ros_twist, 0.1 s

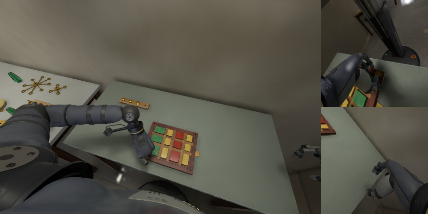R 358 -443 164, 0 0 -100, 94 35 0, 54, tips 15 12 124, 24 81 126, 6 81 126, -10 40 66, -21 39 59. L 264 147 36, 0 -1 -100, 72 70 0, 15, tips 17 -26 106, 17 -68 108, 6 -44 67, -10 -40 58, -22 -41 52. Base. Camera 121 21 634, 58 17 -80, 28 -96 0

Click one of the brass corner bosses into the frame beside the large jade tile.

right_twist: {linear: {x: 0.000, y: 0.000, z: 0.000}, angular: {x: 0.00, y: 0.00, z: 0.00}}
right_gripper: {position: 0.054}
right_thumb: {thumb_x: 0.000, thumb_y: 0.000, thumb_z: 0.000}
right_index: {index_x: 0.000, index_y: 0.000, index_z: 0.000}
right_middle: {middle_x: 0.000, middle_y: 0.000, middle_z: 0.000}
right_ring: {ring_x: 0.000, ring_y: 0.000, ring_z: 0.000}
right_little: {little_x: 0.000, little_y: 0.000, little_z: 0.000}
left_twist: {linear: {x: -0.031, y: -0.030, z: -0.012}, angular: {x: 0.00, y: 0.00, z: 0.00}}
left_gripper: {position: 0.014}
left_thumb: {thumb_x: 0.000, thumb_y: 0.000, thumb_z: 0.000}
left_index: {index_x: 0.000, index_y: 0.000, index_z: 0.000}
left_middle: {middle_x: 0.000, middle_y: 0.000, middle_z: 0.024}
left_ring: {ring_x: 0.000, ring_y: 0.000, ring_z: 0.000}
left_little: {little_x: 0.000, little_y: 0.001, little_z: 0.013}
cmd_vel: {linear: {x: 0.000, y: 0.000}, angular: {z: 0.00}}
